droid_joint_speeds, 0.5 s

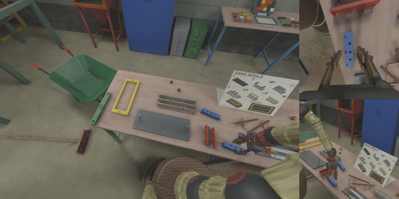R joints 43 8 34 112 0 26 51, 349 -295 57, 0 0 -100, 100 -8 0, 56. Torso joints 255. Base. Camera 41 208 873, 51 16 -85, 30 -95 0

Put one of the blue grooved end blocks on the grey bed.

[0.00, 0.08, 0.05, -0.03, 0.00, -0.08, 0.00, 0.82, 0.000, 0.000, 0.000, 0.000]
